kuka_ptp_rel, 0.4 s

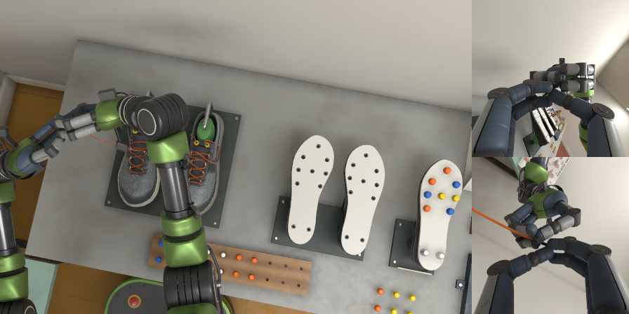R joints -19 44 74 46 -87 -100, 620 194 430, -36 93 -11, -58 -13 80, 0, tips 0 -4 129, 12 4 131, -12 3 131. L joints 18 11 91 130 -88 50, 619 176 406, 66 -73 20, -57 -32 75, 0, tips 0 5 129, 12 -6 131, -12 -3 130. Torso joints 674. Base. Camera 489 -206 1452, 13 4 -99, 19 -98 -1

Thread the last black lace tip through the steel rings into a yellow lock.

L: PTP_REL {A1 -0.01, A2 -0.08, A3 0.11, A4 0.00, A5 0.02, A6 0.01}
L: SET_thumb({thumb_x 0.0, thumb_y 1.7, thumb_z 0.3})
